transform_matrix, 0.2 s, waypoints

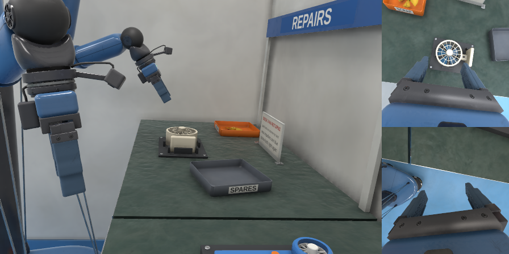R 450 -442 146, 17 -2 -98, 62 -78 12, 94. L 406 222 176, 52 16 -84, 29 -96 0, 80. Base. Camera 700 -825 335, -18 95 -24, 98 20 7
right matrix: 0.767 0.617 0.175 0.450 0.629 -0.777 -0.017 -0.442 0.125 0.123 -0.984 0.146; gripper: 0.094
left matrix: 0.805 0.289 0.518 0.406 0.241 -0.957 0.158 0.222 0.542 -0.002 -0.841 0.176; gripper: 0.080
base: 0.000 0.000 0.000

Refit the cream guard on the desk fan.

done
